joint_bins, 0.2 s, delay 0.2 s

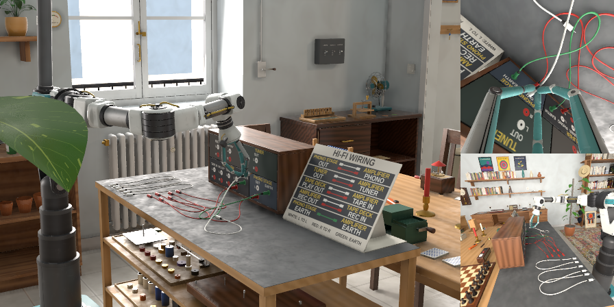R joints 86 79 -79 97 -99 75 102, 572 -445 145, 36 -3 -93, -11 99 -7, 4, tips 0 -12 198, 3 4 196, -5 4 198. Torso joints 340. Base. Camera -820 -2287 700, 57 79 -20, 81 -59 0

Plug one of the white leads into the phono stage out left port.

132 126 117 126 127 121 130 35 128 128 128 128 128 128 128 128 128 128 128 128 128
